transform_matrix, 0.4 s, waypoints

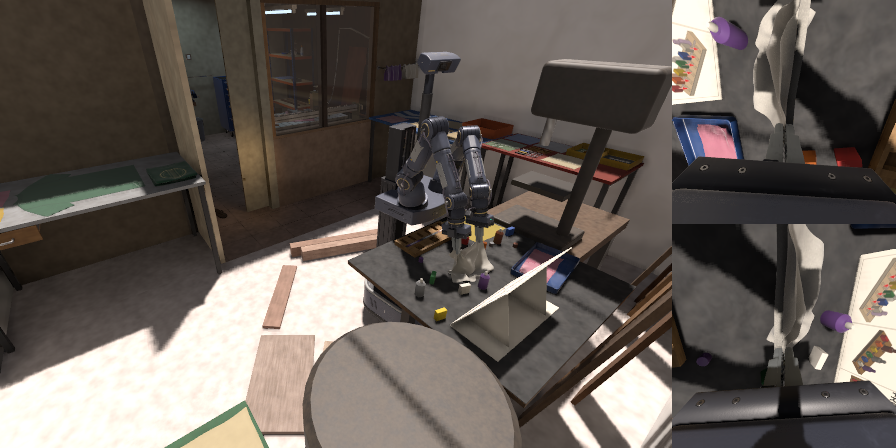R 455 -357 922, 24 -4 -97, 97 0 24, 2. L 475 -201 922, 23 -3 -97, -96 12 -24, 2. Base. Camera 989 -1538 1759, -64 58 -51, 67 74 0
right matrix: 0.009 0.971 0.237 0.455 0.999 0.000 -0.037 -0.357 -0.036 0.237 -0.971 0.922; gripper: 0.002
left matrix: -0.124 -0.964 0.234 0.475 -0.992 0.120 -0.032 -0.201 0.003 -0.236 -0.972 0.922; gripper: 0.002
base: 0.000 0.000 0.000

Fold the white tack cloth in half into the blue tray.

right matrix: 0.022 0.972 0.235 0.404 0.999 -0.014 -0.033 -0.343 -0.029 0.236 -0.971 0.873
left matrix: -0.125 -0.965 0.232 0.423 -0.992 0.121 -0.029 -0.186 0.000 -0.234 -0.972 0.873; gripper: 0.000
